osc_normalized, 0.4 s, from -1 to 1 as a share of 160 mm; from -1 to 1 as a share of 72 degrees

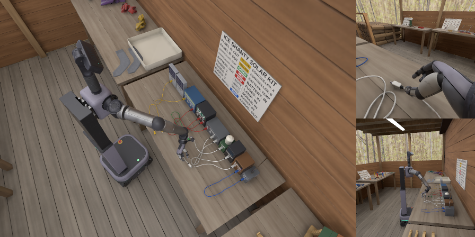R 233 -621 851, -6 -69 -72, -100 9 0, 15, tips 12 20 104, 13 58 105, 6 37 62, -8 34 55. Base. Camera -215 -951 2340, 38 35 -86, 69 -72 1

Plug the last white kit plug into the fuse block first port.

[-0.002, -0.162, -0.107, 0.001, 0.000, -0.007, 0.63, 0.000, 0.000, 0.000, 0.000, 0.000, 0.000, 0.000, 0.000, 0.000, 0.000, 0.000, 0.000, 0.000, 0.000, 0.000]
